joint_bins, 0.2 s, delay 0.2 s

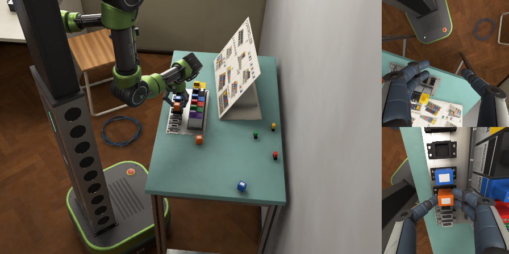R joints -18 -8 89 31 -103 55, 336 -88 54, 3 -2 -100, 80 -60 4, 21, tips 0 -19 144, 12 20 146, -12 19 146. L joints -39 -31 130 -38 -105 -82, 258 154 199, 2 -7 -100, 40 91 -5, 61, tips 0 39 146, 12 -39 147, -12 -39 147. Torso joints 826. Base. Camera -329 -1217 1303, 38 57 -73, 84 -54 1

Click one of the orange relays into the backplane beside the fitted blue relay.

128 128 129 128 127 128 51 128 115 133 128 139 131 128 140 132 128 128 128 128 128 128 123 128 128 128 128 128 128 128 128 128 128 128 128 128
